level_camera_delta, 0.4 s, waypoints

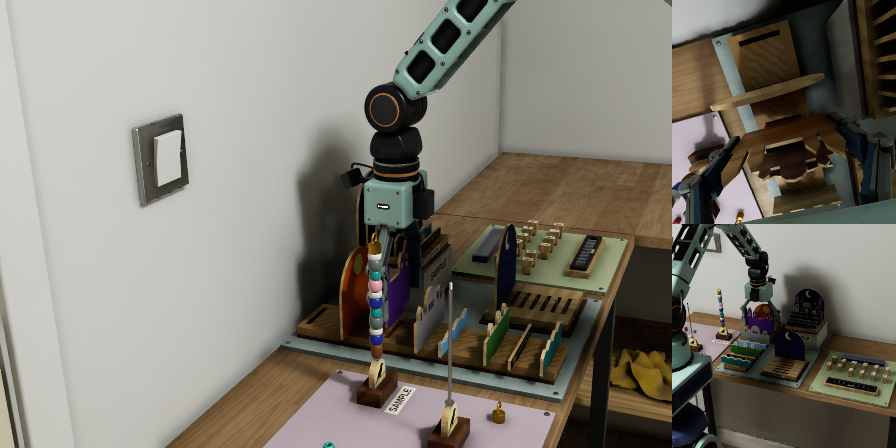R 71 492 1115, -1 100 0, 43 0 90, 119. Camera 561, -1 32 95, 100 3 0

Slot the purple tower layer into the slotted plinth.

R540430500500500500492
